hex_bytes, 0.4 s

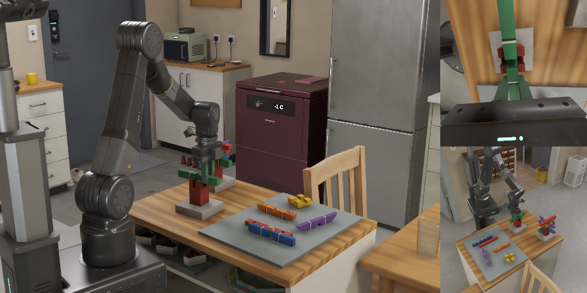R -46 641 1742, 0 100 0, 60 0 80, 19. Base. Camera 770, 0 29 96, 100 1 0

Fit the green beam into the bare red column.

7FE7FF881800800800EB8800800800
